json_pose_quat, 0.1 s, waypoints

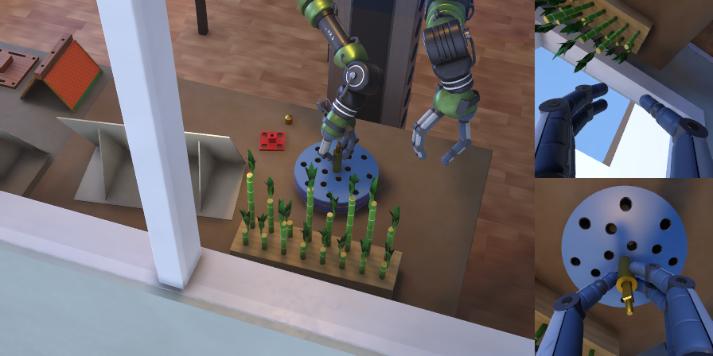R 415 72 120, -2 1 -100, -86 51 2, 13, tips 0 -15 145, 12 16 147, -12 16 147. L 562 325 380, 55 -12 -83, -34 87 -35, 40, tips 0 29 145, 12 -28 147, -12 -28 147. Base. Camera 1700 464 1602, -59 -27 -76, -39 92 -2
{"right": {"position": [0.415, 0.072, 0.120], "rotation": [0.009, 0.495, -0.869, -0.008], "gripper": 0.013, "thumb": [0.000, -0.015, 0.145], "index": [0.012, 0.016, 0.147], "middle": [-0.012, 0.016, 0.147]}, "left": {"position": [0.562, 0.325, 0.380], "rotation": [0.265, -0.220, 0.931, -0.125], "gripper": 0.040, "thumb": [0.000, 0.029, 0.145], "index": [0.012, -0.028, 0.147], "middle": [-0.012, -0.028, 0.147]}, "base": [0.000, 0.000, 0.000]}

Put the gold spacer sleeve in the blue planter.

{"right": {"rotation": [0.006, 0.495, -0.869, -0.005], "gripper": 0.022, "thumb": [0.000, -0.019, 0.146], "index": [0.012, 0.021, 0.147], "middle": [-0.012, 0.021, 0.147]}, "left": {"position": [0.561, 0.324, 0.381], "thumb": [0.000, 0.029, 0.146], "index": [0.012, -0.027, 0.146], "middle": [-0.012, -0.027, 0.146]}}
